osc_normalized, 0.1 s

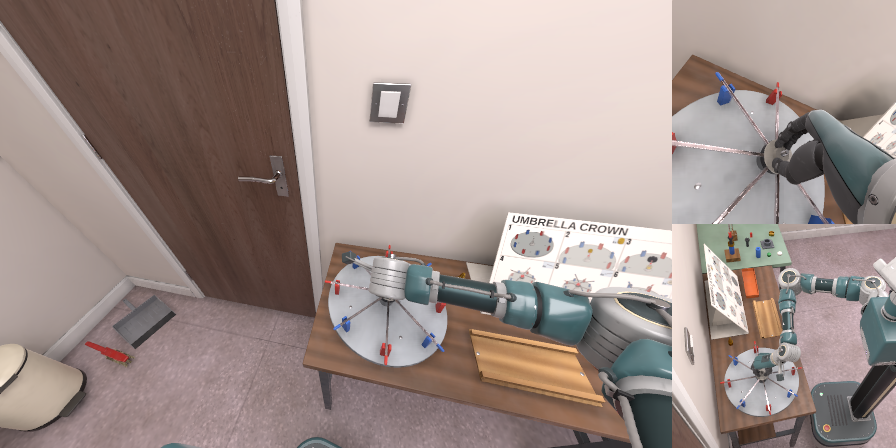R 513 9 79, 2 0 -100, 97 -22 2, 16, tips 15 31 124, 24 59 125, 7 64 125, -10 43 56, -22 41 51. Base. Camera 132 27 639, 70 26 -67, 34 -94 0

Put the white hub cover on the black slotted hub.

[0.000, 0.000, 0.000, 0.000, 0.000, 0.000, 0.98, 0.000, -0.050, 0.012, 0.006, 0.019, 0.000, 0.006, 0.031, 0.012, 0.000, 0.000, 0.000, 0.000, 0.000, 0.000, 0.000, 0.000, 0.000]
